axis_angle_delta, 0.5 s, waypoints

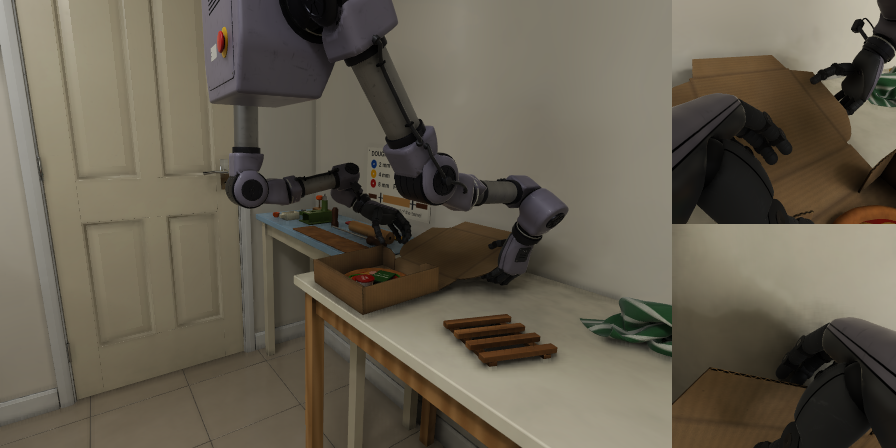R 588 -119 67, 19 92 -34, -6 -33 -94, 60, tips 15 9 124, 24 84 125, 5 84 126, -14 85 122, -36 85 109. L 406 85 102, -11 -67 -74, -97 25 -7, 61, tips 15 -9 124, 24 -85 125, 5 -85 125, -14 -85 122, -36 -85 110. Base. Camera -250 -736 370, 48 85 -22, 87 -49 2

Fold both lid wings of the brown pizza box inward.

right position: 0.0 0.0 0.0; rotation: -0.36 0.88 -0.30 0.2; gripper: 5.9; thumb: 0.0 0.0 0.0; index: 0.0 0.0 0.0; middle: 0.0 0.1 0.0; ring: 0.0 0.0 0.0; little: 0.0 0.0 0.0
left position: 7.4 3.4 0.7; rotation: 0.25 -0.70 -0.67 31.7; gripper: 8.0; thumb: 0.0 1.0 0.0; index: 0.1 -0.9 0.0; middle: 0.0 -0.9 0.0; ring: -0.1 -0.9 0.0; little: -0.2 -0.8 -0.2
base: 0.0 0.0 0.0
